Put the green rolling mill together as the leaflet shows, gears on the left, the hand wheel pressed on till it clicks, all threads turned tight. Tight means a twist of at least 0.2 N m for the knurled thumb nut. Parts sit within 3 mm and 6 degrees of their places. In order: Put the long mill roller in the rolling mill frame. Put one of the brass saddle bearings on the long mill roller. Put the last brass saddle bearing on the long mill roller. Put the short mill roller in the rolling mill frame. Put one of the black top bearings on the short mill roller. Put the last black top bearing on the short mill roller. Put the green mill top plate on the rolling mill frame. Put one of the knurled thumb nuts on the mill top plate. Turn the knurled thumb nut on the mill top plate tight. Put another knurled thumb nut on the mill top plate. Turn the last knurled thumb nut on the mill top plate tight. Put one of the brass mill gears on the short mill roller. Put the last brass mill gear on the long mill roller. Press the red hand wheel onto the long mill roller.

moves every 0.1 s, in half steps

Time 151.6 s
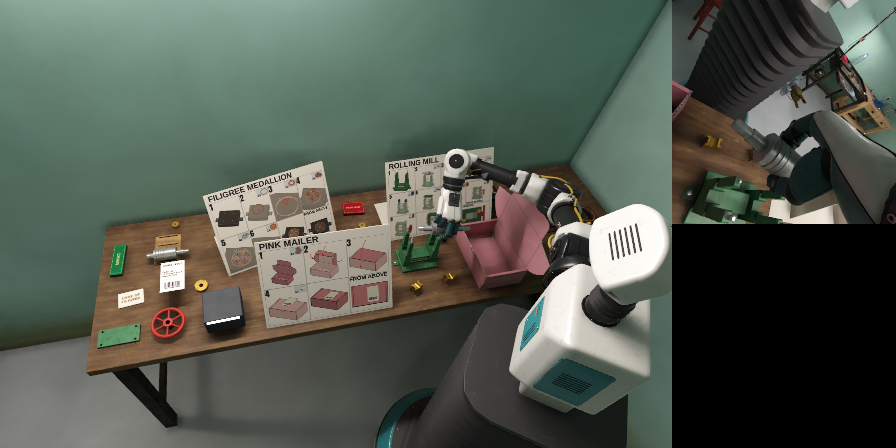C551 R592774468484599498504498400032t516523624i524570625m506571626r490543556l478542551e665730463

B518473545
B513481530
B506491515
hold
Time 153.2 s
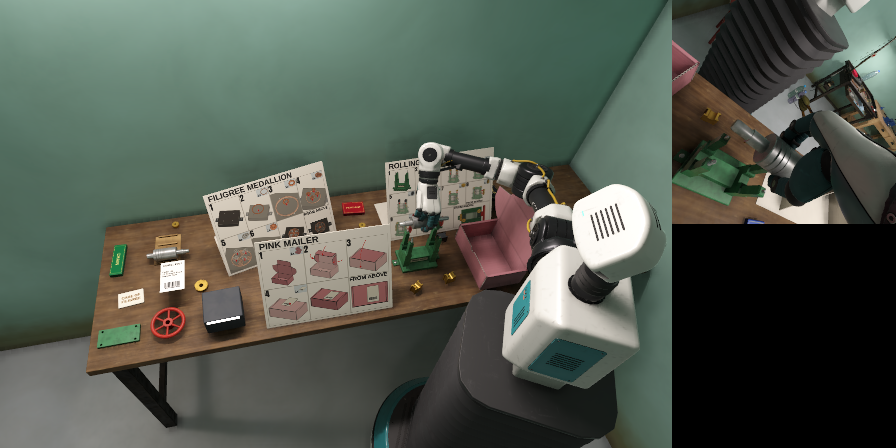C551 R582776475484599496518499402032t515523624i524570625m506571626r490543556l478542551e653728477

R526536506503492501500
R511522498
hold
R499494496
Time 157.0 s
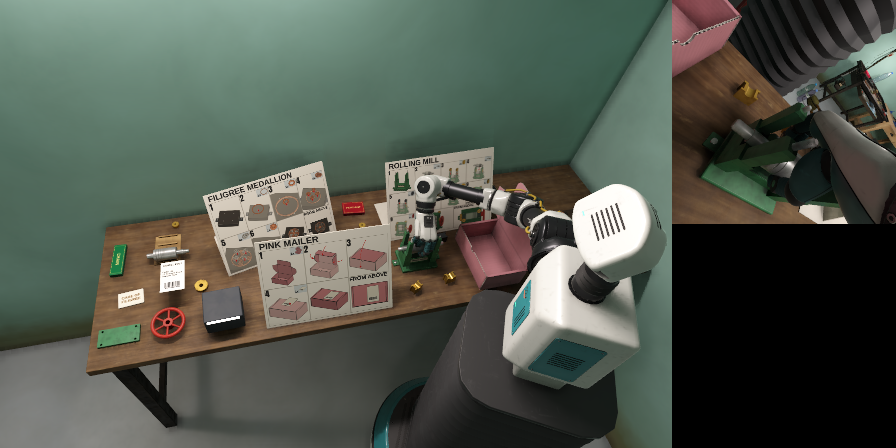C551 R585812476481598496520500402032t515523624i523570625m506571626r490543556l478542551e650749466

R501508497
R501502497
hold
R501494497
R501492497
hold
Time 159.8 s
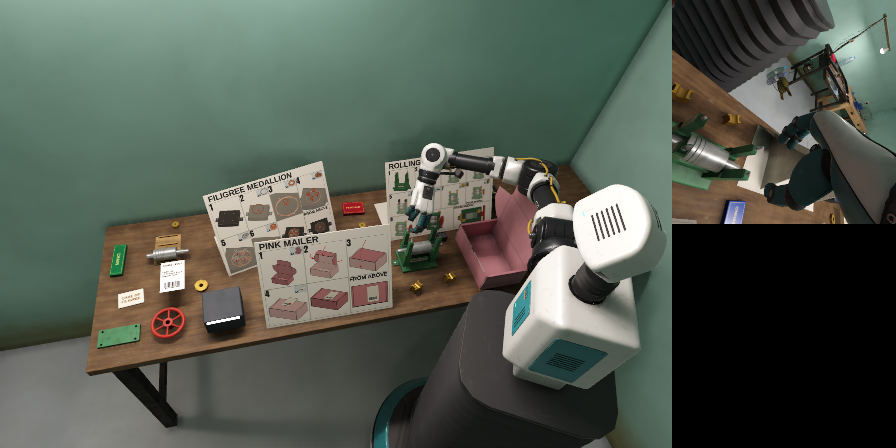C551 R572776475466594496502496400054t515512624i524581625m506581625r490540565l479539559e655726477

hold
hold
hold
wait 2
B501501498
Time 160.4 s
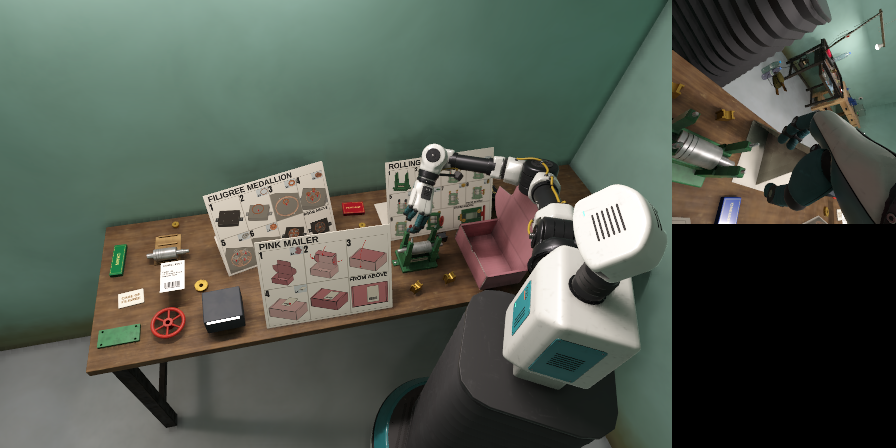C551 R570776475464593496500496400054t515512624i524581625m506581625r490540565l479539559e656725477

B503506492
B507512482
B512519472
B516526463
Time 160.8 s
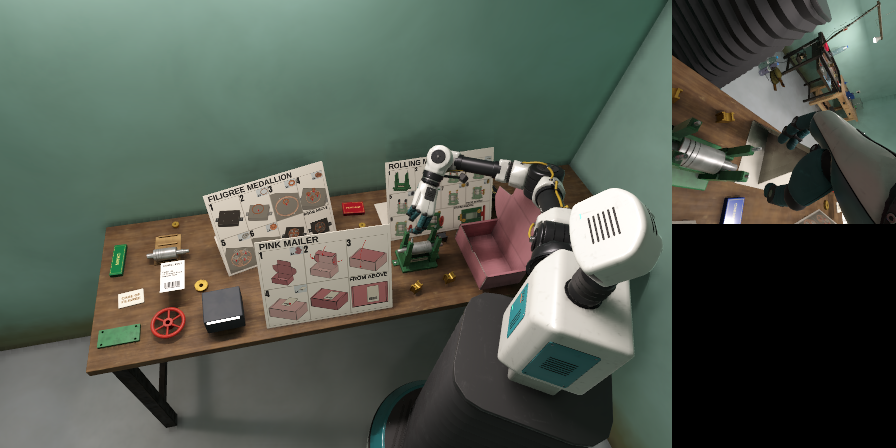C551 R573776474464593498494496400054t515512624i524581625m506581625r490540565l479539559e657725472

B519531455
B523536446
B527541439
B530546432
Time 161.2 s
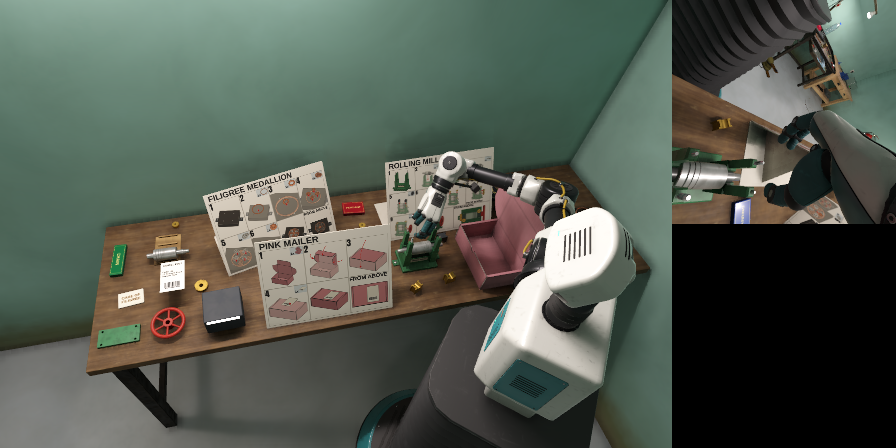C551 R578776469464593504478496403054t515512624i524581625m506581625r490540565l479539559e661725455

B532549426
B535552421
B536554420
B537556417
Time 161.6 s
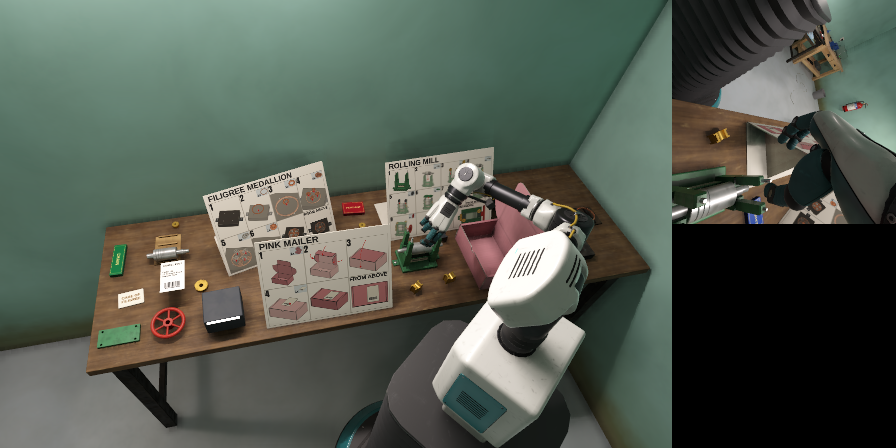C551 R583776461466593512456496410054t515512624i524581625m506581625r490540565l479539559e661725429

B538556416
B538556415
R497498502 B537554417
B536553419
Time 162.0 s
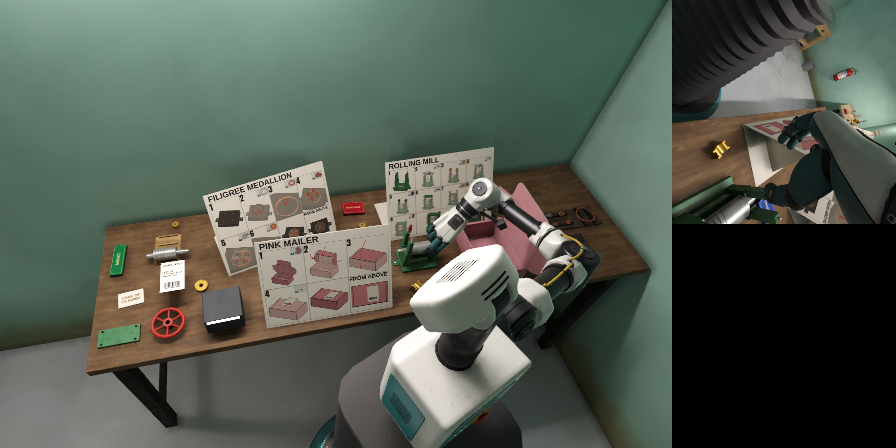C551 R587776452470593520436496424054t515512624i524581625m506581625r490540565l479539559e655726401

B535551422
B532549427
B529545433
B526540441
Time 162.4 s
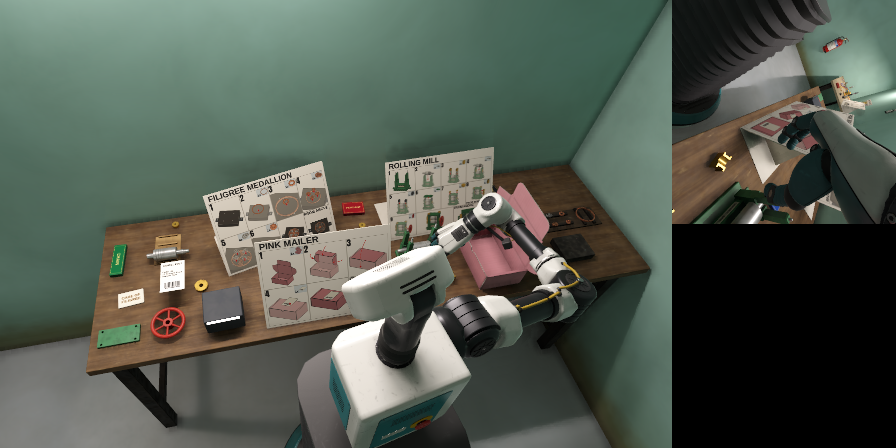C551 R588776443475593526421496438054t515512624i524581625m506581625r490540565l479539559e644725379

B523535448
B519530456
B515524465
B510517474
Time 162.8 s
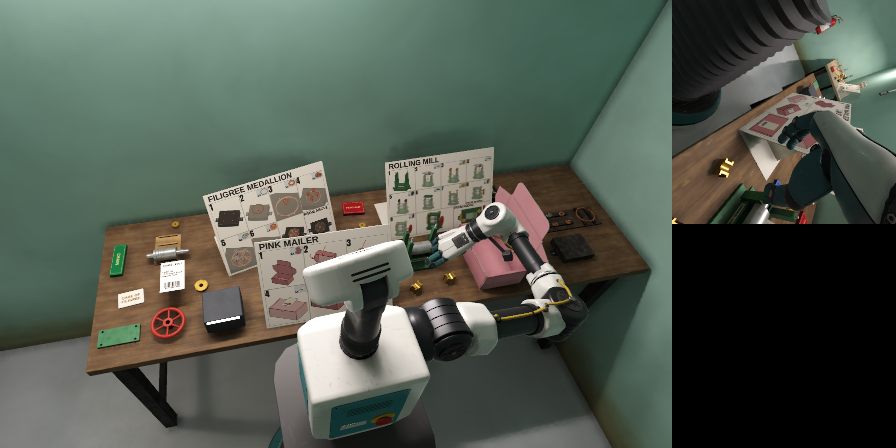C551 R588776439478593529414496448054t515512624i524581625m506581625r490540565l479539559e635726367

B506511483
hold
hold
hold
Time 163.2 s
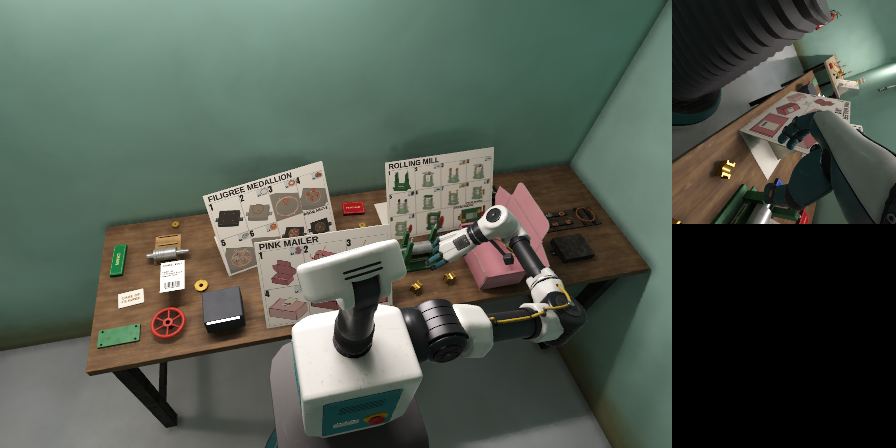C551 R589776437479593529413496450054t515512624i524581625m506581625r490540565l479539559e633726364

hold
hold
hold
hold
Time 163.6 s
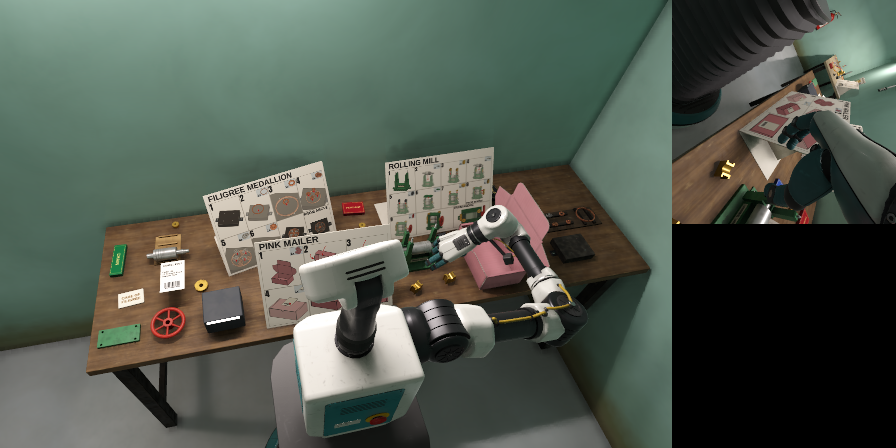C551 R589776437479593529413496450054t515512624i524581625m506581625r490540565l479539559e633725364

hold
hold
R498518516506508506500t500505500i500495500m500495500
R499542530513516513500
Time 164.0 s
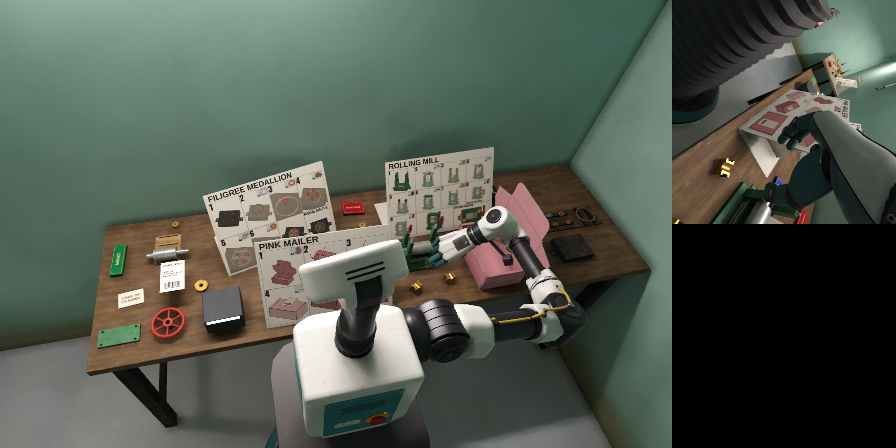C551 R589778439478592532412495453050t515514624i524579625m506579625r490540565l479539559e632726364

R496564541520524518500t500505500i500495500
R498572543521528520500t500504500i500495500m500495500
R496576537522530521500t500504500
R496576529523532520500t500504500
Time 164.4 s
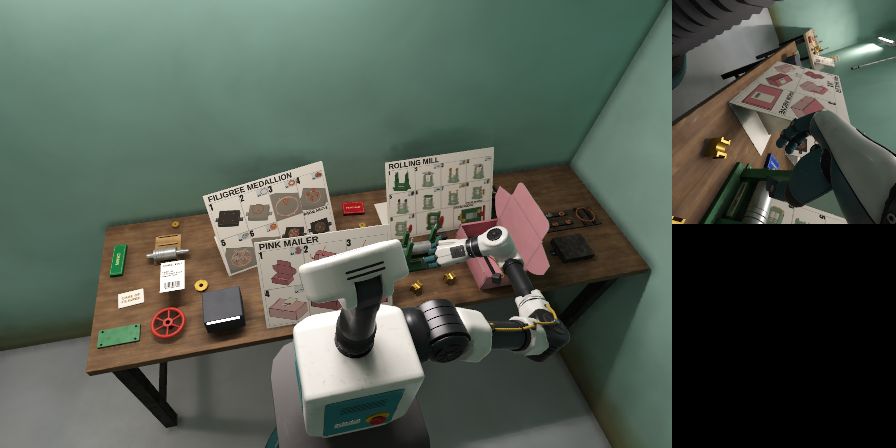C551 R588792448473583548406488468039t515519624i524573625m506573625r490540565l479539559e627740361

R495568521522530519500t500504500i499498500
R497562514524530518500t501513498i499493499m500494499r500501498l500501498
R500554507524532518500t500504500i500498500m500498500r500501500l501500500
R503548505525534515500t500498500i500501500m500501500r500500501l500500501
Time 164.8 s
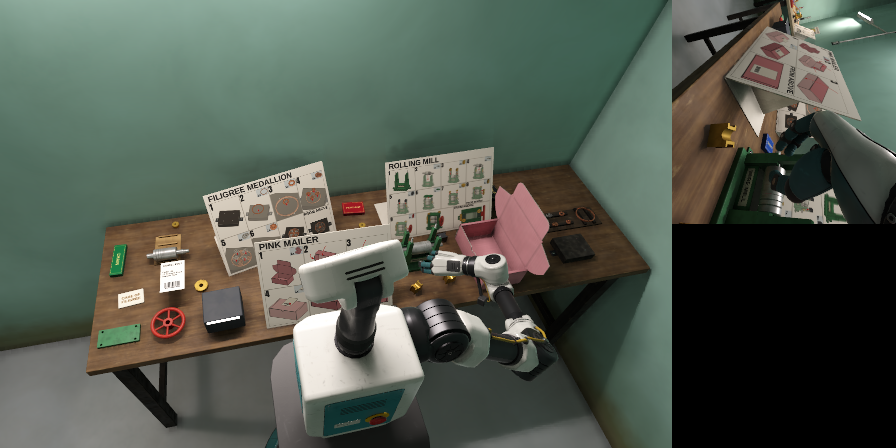C551 R588804451475571565403479486027t516527624i523569625m506570625r490540565l479539559e622750353

R508536504523534513500m500503501
R511526502524534510500r500500501
R514520503521536510500
R515516504519538507500
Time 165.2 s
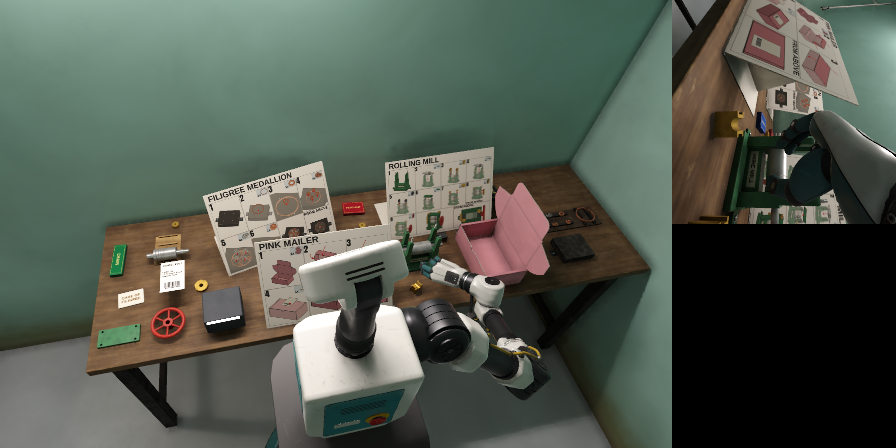C551 R591809452487560579404472505036t515522624i523572625m506572625r490540566l478539560e619755344

R513514505513540505500
R511510505508540504500
R504506507501540504500
R501504509493540504500
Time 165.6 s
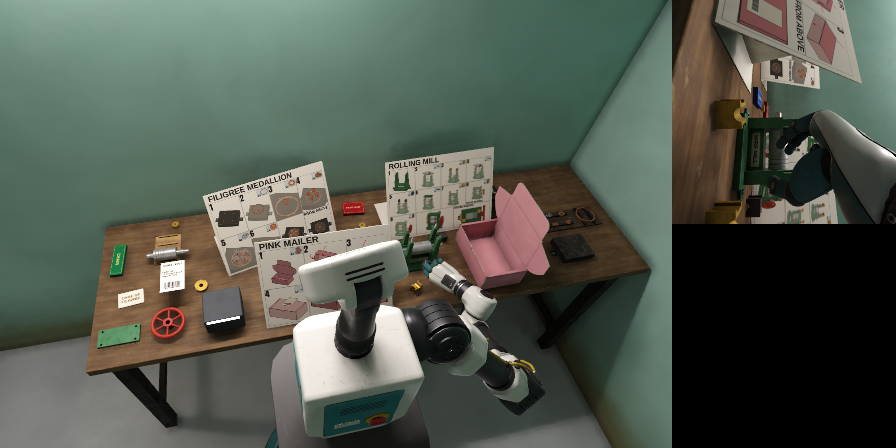C551 R594811454507556582409469529036t515521624i523572625m506572625r490540566l478539560e615759337

R500502507486540505500
R500500507482540502500
R502496506479538502500
R506492506481538503500
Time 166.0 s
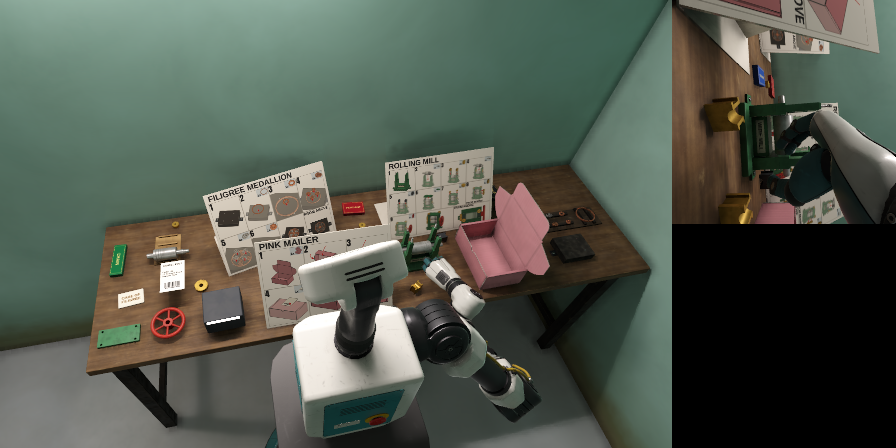C551 R596812454525566571421472554036t515521624i523572625m506572625r490540566l478539560e612761334

R515488504481538503500
R521488505482538505500
R526486506482540502500
R528486505482538502500
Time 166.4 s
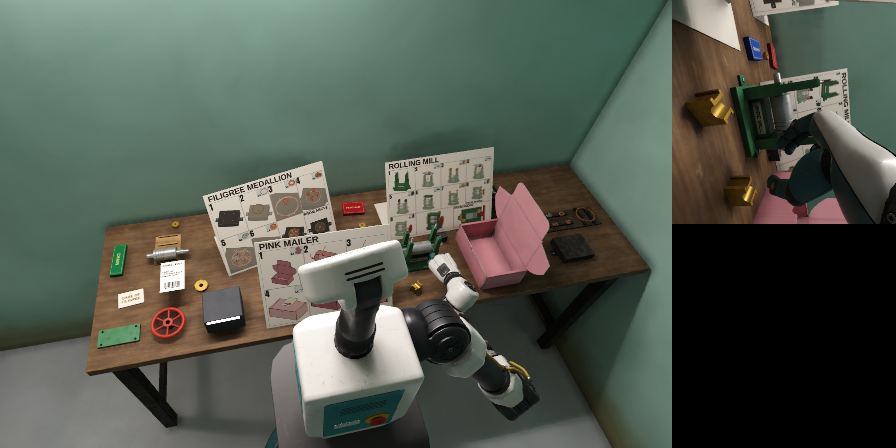C551 R601810454539575553439478576036t515521624i523572625m506572625r490540566l478539560e612762334

R532488508481538503500
R534492508476534504500
R533496509472530505500
R527498508472522505500
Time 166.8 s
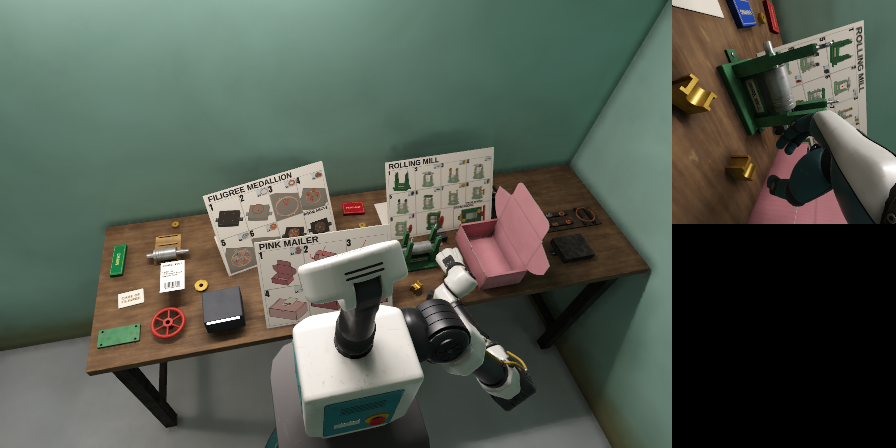C551 R608810455546583531457490590036t515521624i523572625m506572625r490540566l478539560e612762340

R517500508475514505500
R509500506479508505500
R502500503486504505500
hold
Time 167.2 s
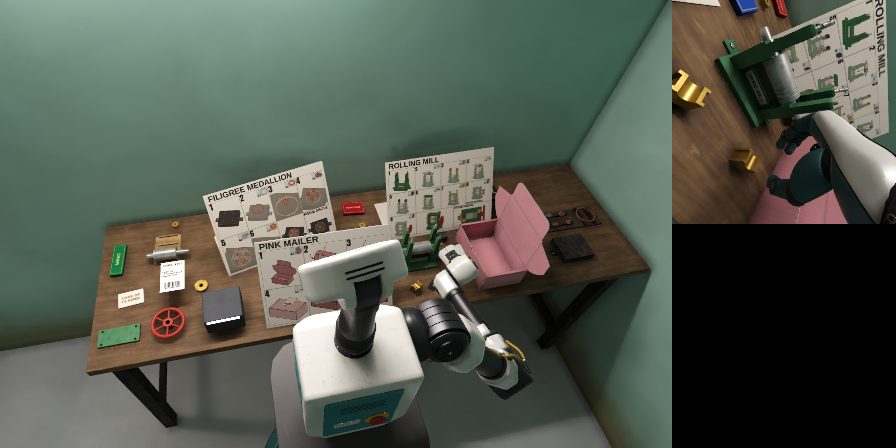C551 R610811455545588518462500592036t515521624i523572625m506572625r490540566l478539560e612762346

hold
hold
R498520501
R498542501502498499500
R497558499
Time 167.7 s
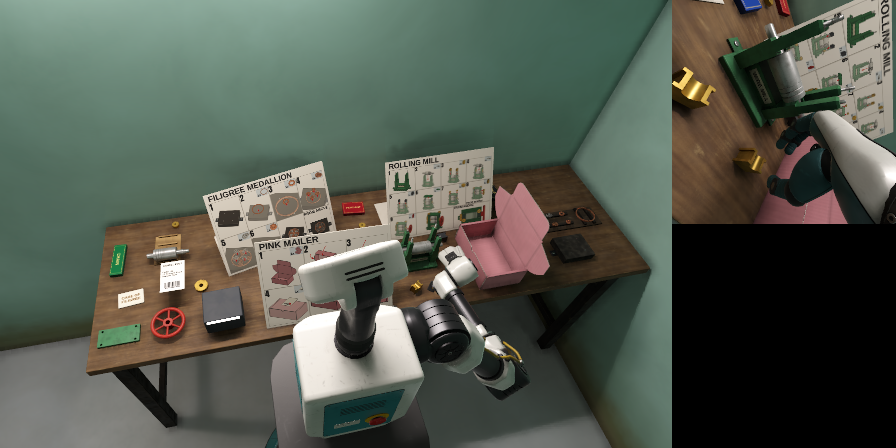C551 R610815455544588519461500592036t515521624i523572625m506572625r490540566l478539560e609765346

R497556499
R498548501
R498534501
R500518500
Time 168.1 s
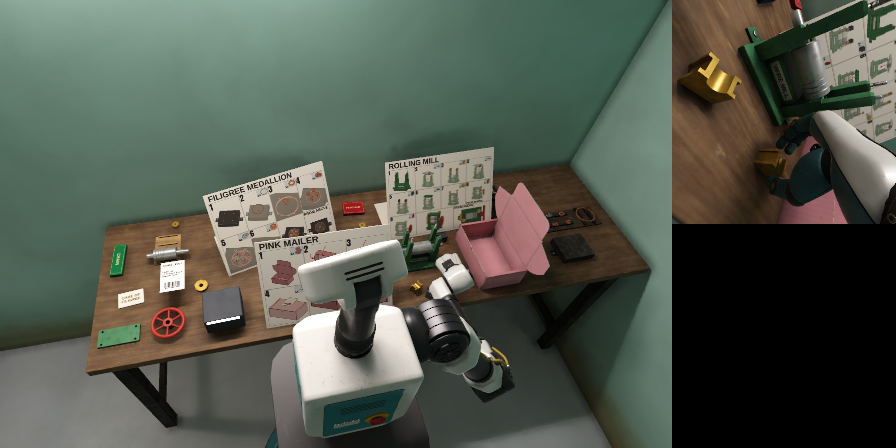C551 R610824456545587519461500592036t515521624i523572625m506572625r490540566l478539560e603769346

R499506498
hold
hold
Rt500505500i500496500m500495500
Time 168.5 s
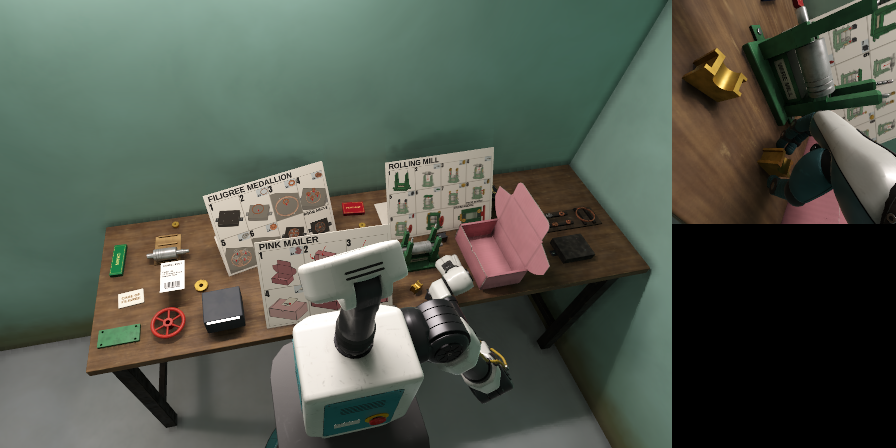C551 R610825455545587519461500592036t515522624i523572625m506572625r490540566l478539560e602770346

hold
Ri500496500m500495500
Rt500504500i500496500m500495500
Ri500496500m500495500
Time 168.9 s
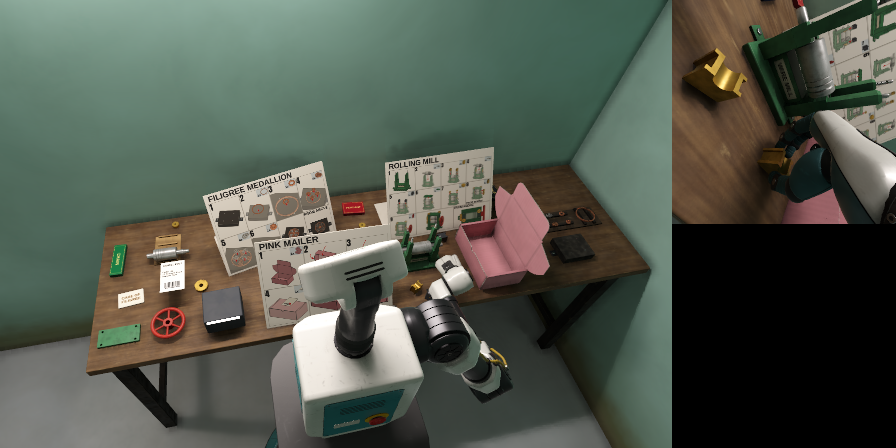C551 R610825455545587519461500592024t515527624i523567625m506566626r490540566l478539560e602770346

Rt500503500i500496500m500494500
Rt500504500i500496500m500494500
Rt500499500i500496500m500499499
Ri500496500m500500499
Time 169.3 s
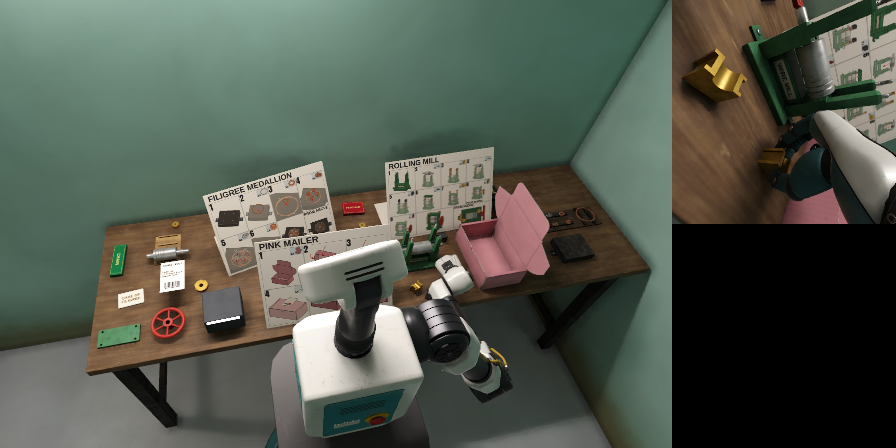C551 R610825456545587519461500592020t515527625i523563625m506563626r490540566l478539560e602770346

Rt500503500i500499500m500497499
Rt500510498i500498499m500494498r500500498l501500498
Rt501515496i499496498m499492497r500500497l501500497
R497480499t501516495i499495498m499492497
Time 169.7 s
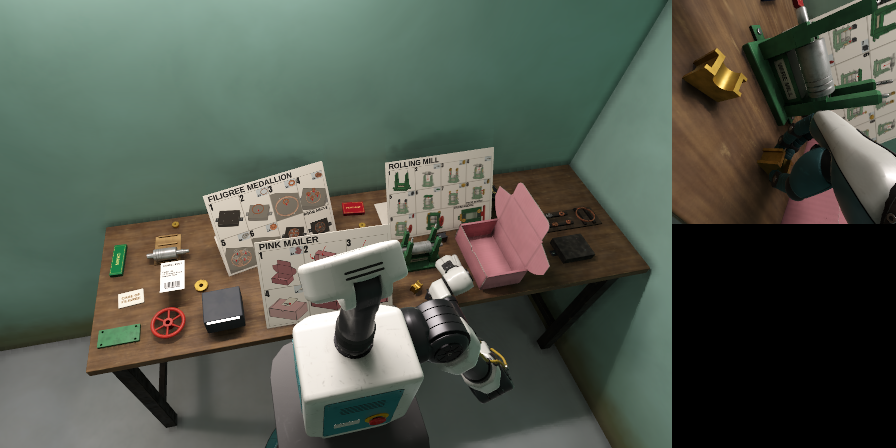C551 R610825455545587519461500592018t515529624i523562625m506561625r490540564l479539558e602770346

R498446501i499494498r500500497l501500497
R505418504499492498500m500491497r500500497
R513410505497482499500t500514496l501500498
R520420508494470499500r500500497l500500498
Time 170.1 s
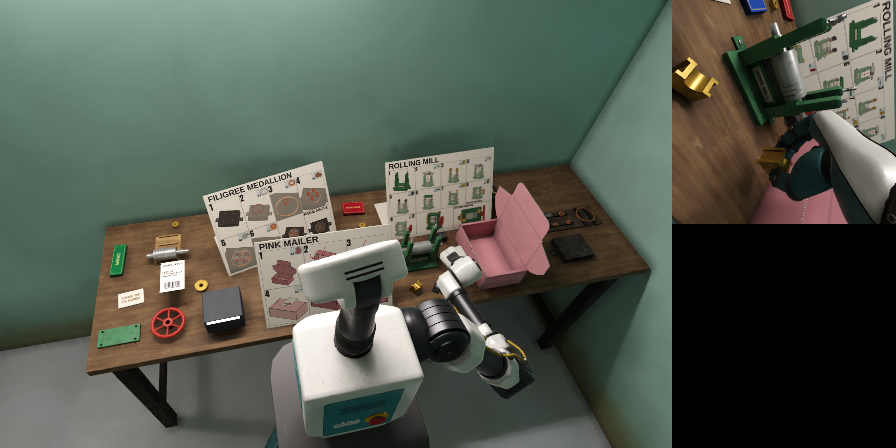C551 R612812456544587522454501589017t516530624i523562625m507561626r490540561l479539555e613762346

R521432513493464500500
R521442520491462501500r500501497l500500498
R520444525491460501500
R519442531490460500500r500501498l500501498
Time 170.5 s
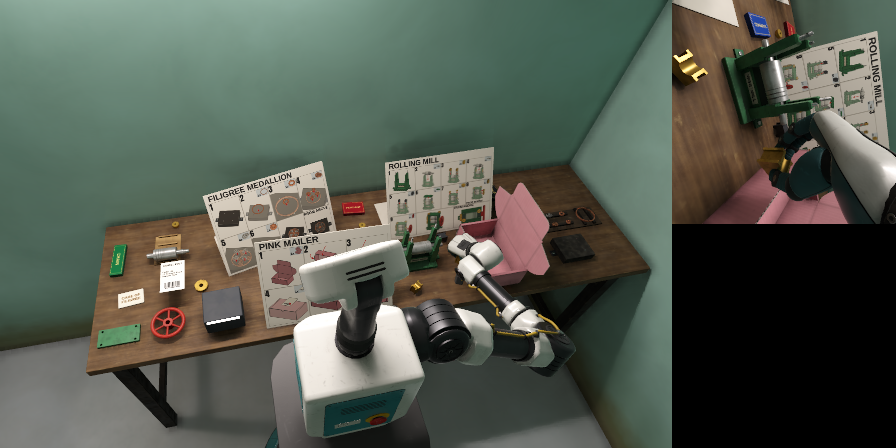C551 R616801460537589527433505574017t516530624i523562625m507561626r490541558l479539553e628741353

R518440534493460500500
R512440535497460499500
R501442533500458500500r499501499l500501499
R487448528501458502500
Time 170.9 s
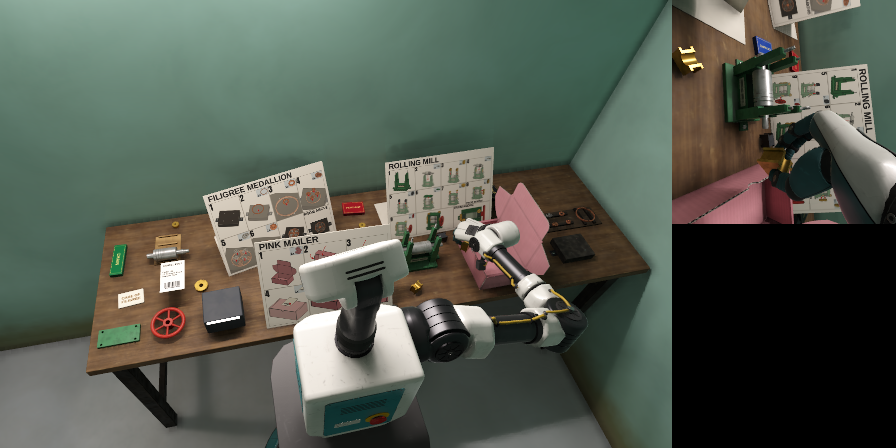C551 R618790468529589535415507553017t516530624i523562625m507561626r490541557l478541552e633728361

R478452525501458502500
R471454522501460502500m499491496r500502499l500501499
R467458522502460503500
R466462521502460503500
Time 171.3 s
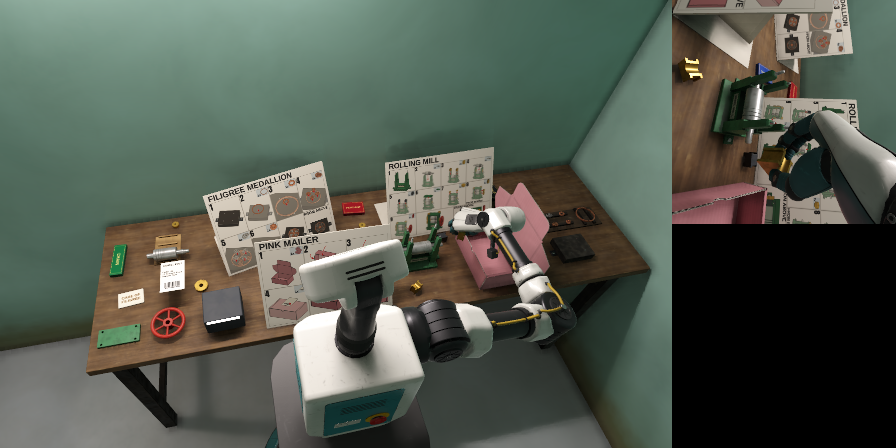C551 R612782472517589542404505529017t516530624i523562625m506561626r490543556l478542551e630731367

R466466521502458503500
R463472520502458503500
R459482518503458505500
R454494514503460505500
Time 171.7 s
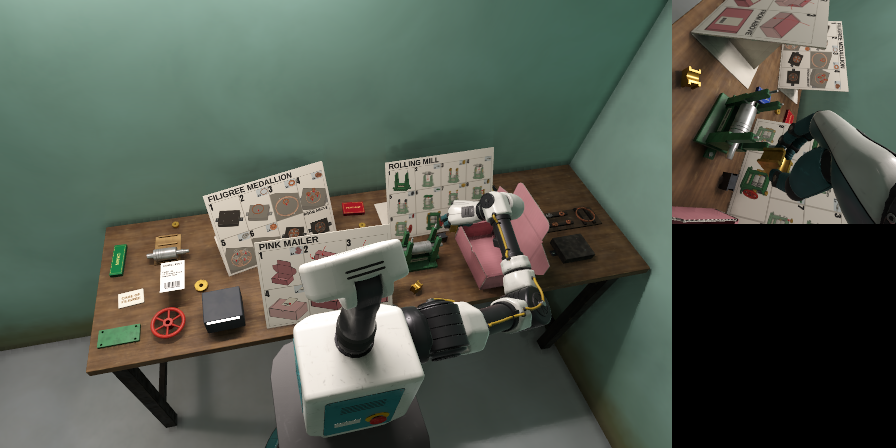C551 R605779477502588547400502501017t516530624i523562625m506561626r490543556l478542550e622739377

R455502511502464503500
R457506508503468501500
R463506506503474501500
R472504502501482502500
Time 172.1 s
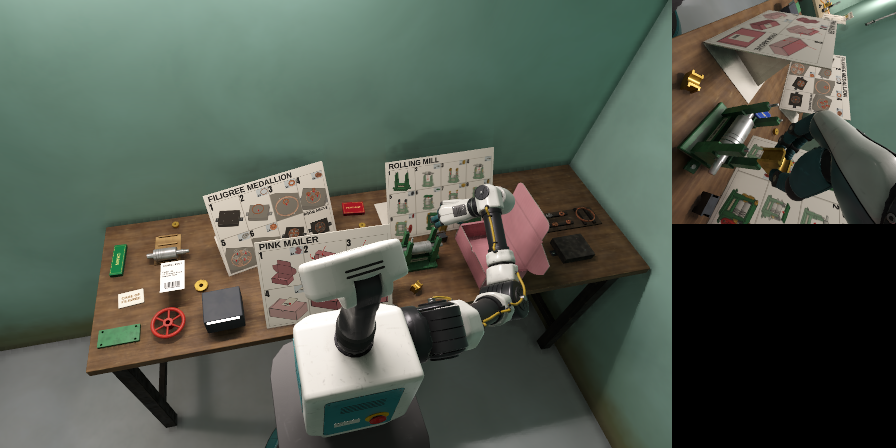C551 R597780479491587548402500480017t516530624i523562625m506561626r490543556l478542550e613744385

hold
hold
Rt499514496
hold
hold
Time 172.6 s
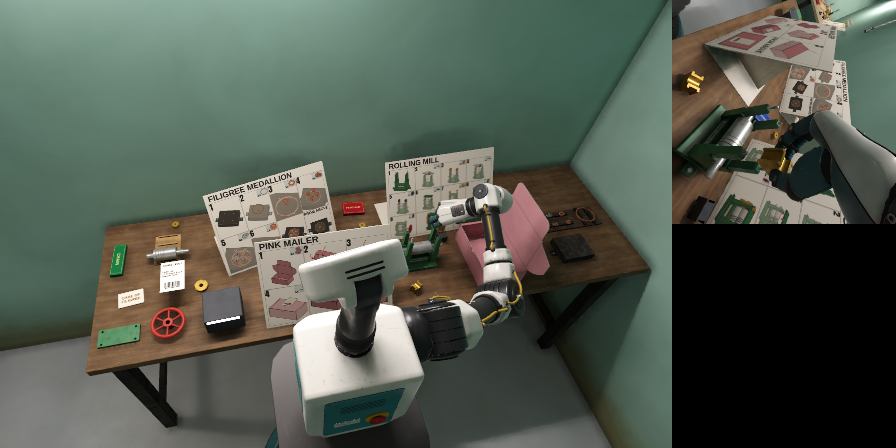C551 R596781479489588547402500478017t516529624i523562625m506561626r490543556l478542550e612745387

hold
R499516498503494501500
R499532498507490503500
R499536498
R499522498503496501500
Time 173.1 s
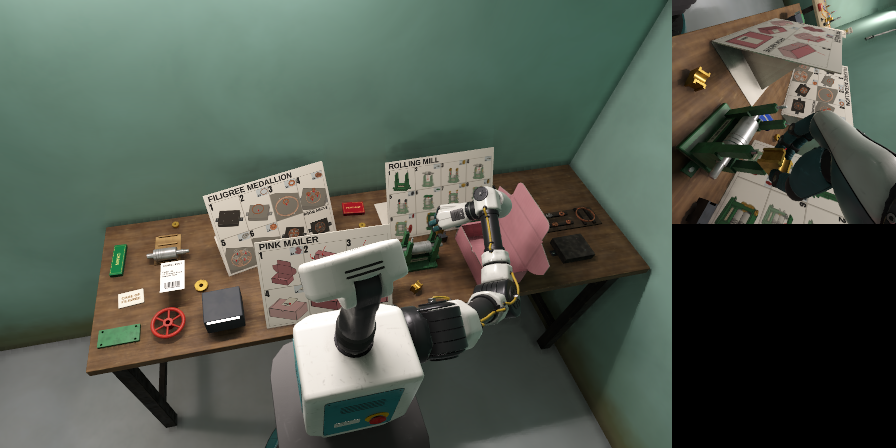C551 R596786479486586549403499474017t516529624i523562625m506561626r490543556l478542550e610747387

R498512497
R498510497
R498516497
R498524497
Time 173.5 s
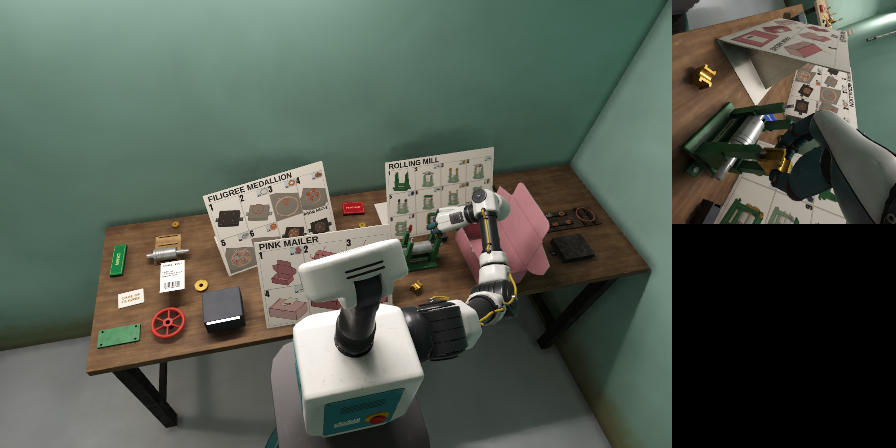C551 R596789479486586549404499473017t516529624i523562625m506561626r490543556l478542550e609748387

R498532497
R499538498
R499540498
R497536499m500490495
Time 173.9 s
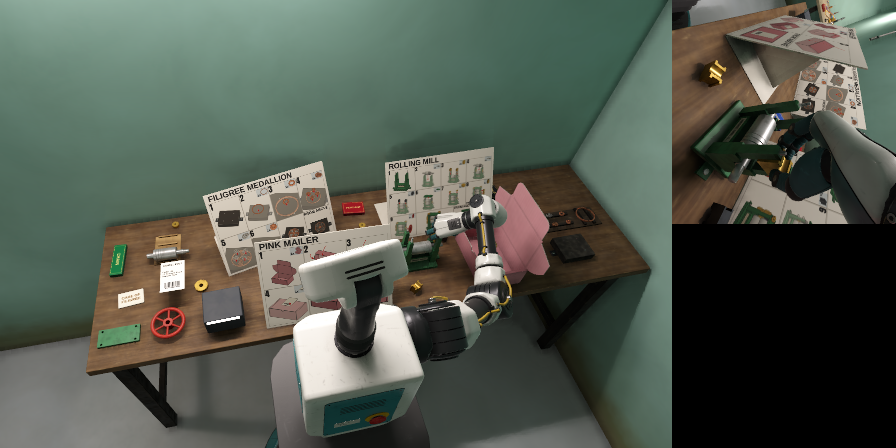C551 R596797479486586549404499473017t516530624i523562625m506561626r490543556l478542550e606750388

R496530498
R498522497
R499516498
R499510498
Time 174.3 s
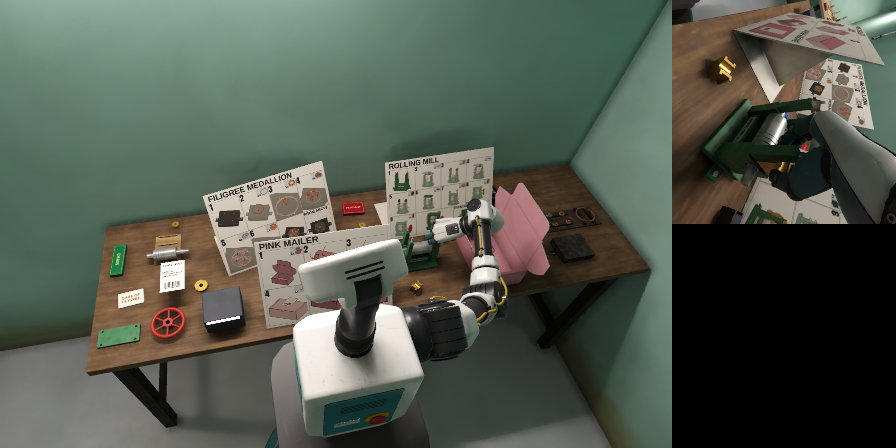C551 R596803479486586549404499473017t516529624i523562625m507561625r490543556l478542550e604751389

hold
hold
R498500497t499510497i500496499m499493497
Rt499504499i500499500m500498499
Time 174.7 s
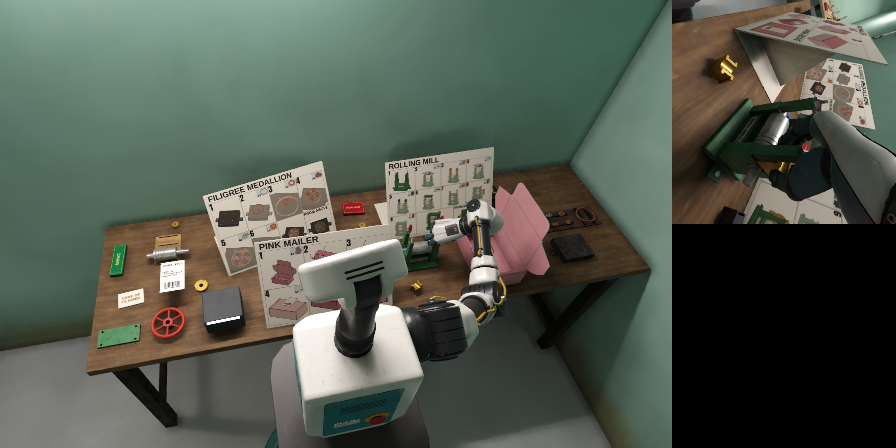C551 R596803479486586549404499474017t516529624i523561625m506561625r490543556l478542550e604751389

Rt500499500i500501500m500501500
R499494498t500497500i500504500m500503500
R497464499t500495500i500506500m500505500
R497428499t500492500i500511501m500512500r500498504l500498504
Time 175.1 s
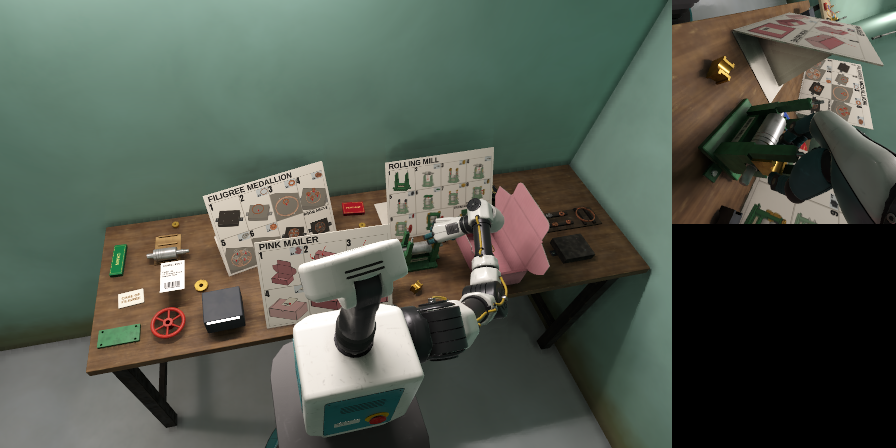C551 R596800479486586549404499474026t516525624i523566625m507565625r490543556l478542551e604751389

R498394497t500495500i500508501m500509500r500499503l500499503
R499384488499504498500r500498507l501498506
R496400469495514496500i500501500r500500504l501499503
R489432445489526495500r500499503l500500502
